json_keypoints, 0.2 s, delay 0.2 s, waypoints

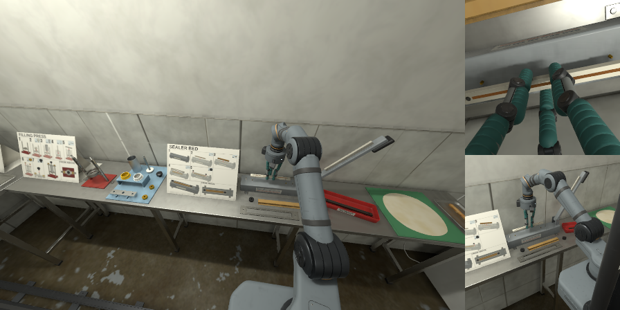R 673 42 114, 0 0 -100, -50 86 0, 25. Camera 25 180 776, 77 10 -63, 13 -99 0
{"arm": {"points": [672.9, 42.2, 234.1, 684.0, 22.8, 114.0, 661.4, 61.7, 114.1]}}

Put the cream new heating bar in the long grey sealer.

{"arm": {"points": [672.9, 42.1, 228.1, 682.4, 25.5, 108.0, 662.9, 59.0, 108.1]}}
